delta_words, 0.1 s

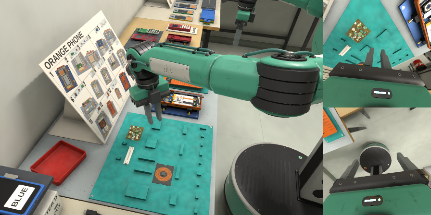R 353 447 1028, 0 100 0, 34 0 94, 110. L 7 539 589, 19 97 -14, 88 -11 46, 20. Base. Camera 1406, 4 64 77, 100 -6 0

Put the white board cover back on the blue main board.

R right 0 L left 33 near 41 tipaway 4 cw 12 tipleft 3 B500500500
